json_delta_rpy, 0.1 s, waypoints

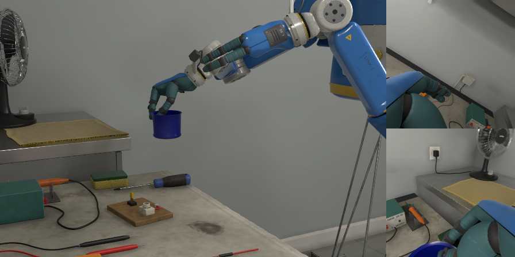R 621 -234 206, 52 29 -80, 48 -88 0, 0, tips 15 38 124, 21 51 126, 3 52 125. L 593 71 373, 36 -86 -37, -87 -45 21, 96, tips 15 12 123, 21 -106 124, 4 -106 125. Base. Camera 1094 944 413, -44 -88 -19, -90 44 -1

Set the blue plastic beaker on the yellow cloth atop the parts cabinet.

{"right": {"position": {"x": -0.4, "y": -0.5, "z": 0.3}, "rotation": {"roll": 0.0, "pitch": -0.1, "yaw": -0.3}, "thumb": {"thumb_x": 1.3, "thumb_y": 12.8, "thumb_z": -4.6}, "index": {"index_x": -0.6, "index_y": -8.4, "index_z": -3.2}, "middle": {"middle_x": 0.5, "middle_y": -4.5, "middle_z": -2.1}}, "left": {"position": {"x": -0.5, "y": -0.3, "z": 0.3}, "rotation": {"roll": 0.0, "pitch": -0.1, "yaw": 0.0}}, "base": {"forward": 1.1, "left": -4.0, "turn_left": 0.0}}
